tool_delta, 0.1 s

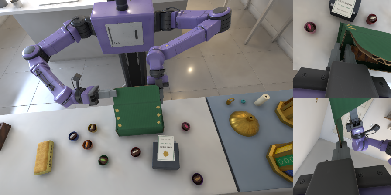R -161 519 352, 100 0 7, -6 55 83, 2. L 37 614 364, 6 75 -65, -100 -1 -10, 14. Base. Camera 777, -3 85 53, 100 4 0

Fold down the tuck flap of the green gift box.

R500500501499500500498 L500493469499493493500 B500500500
